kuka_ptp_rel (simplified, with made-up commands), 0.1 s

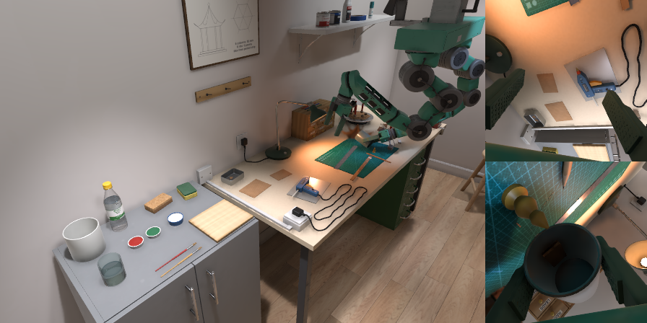R joints -60 -64 36 101 99 33 -67, 268 16 801, 79 47 -40, -20 80 56, 67. L joints 32 -56 72 114 115 153 142, 273 407 1020, 22 14 -97, -84 53 -11, 104. Torso joints 377. Base. Camera -446 1691 1636, 64 -60 -48, -70 -71 -5

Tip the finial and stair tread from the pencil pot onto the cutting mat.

R: PTP_REL {A1 -0.28, A2 0.26, A3 0.25, A4 -0.35, A5 -0.94, A6 0.36, A7 -1.49}
R: GRIP(61.3)
L: PTP_REL {A1 0.02, A2 0.02, A3 0.04, A4 -0.05, A5 -0.01, A6 0.01, A7 -0.03}
